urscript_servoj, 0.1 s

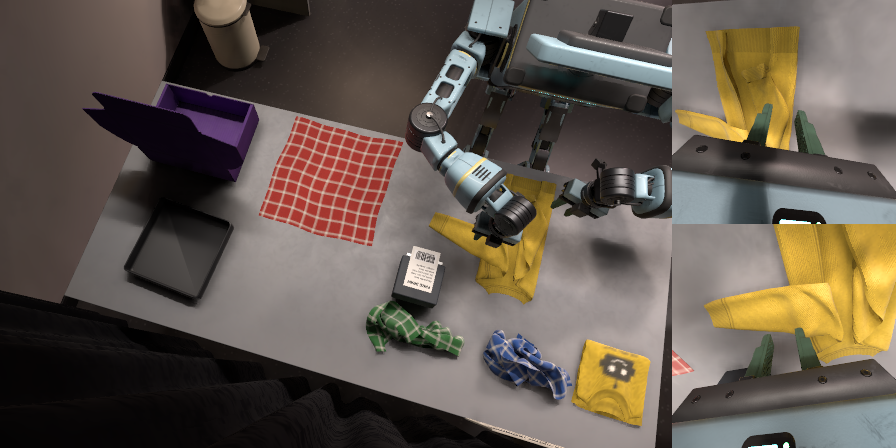R joints 131 19 -90 79 -86 98 -117, 584 -97 884, 0 -8 -100, 5 100 -8, 31. L joints 126 35 -80 115 100 -88 69, 446 84 896, -3 -21 -98, 20 96 -21, 33. Torso joints 293. Base. Camera 1022 -335 2142, -28 -12 -95, -29 96 -4
servoj([2.2920, 0.3298, -1.5651, 1.3743, -1.5081, 1.7062, -2.0476]) # right
rq_move(183) # right
servoj([2.2067, 0.6156, -1.3882, 2.0057, 1.7462, -1.5401, 1.2054]) # left
rq_move(179) # left
set_torso([0.293])
set_base([0.000, 0.000, 0.0000])

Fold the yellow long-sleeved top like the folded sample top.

servoj([2.3036, 0.4543, -1.5711, 1.4871, -1.4778, 1.6787, -2.0366]) # right
servoj([2.2297, 0.6414, -1.3967, 1.9235, 1.7511, -1.6382, 0.9803]) # left
set_torso([0.291])
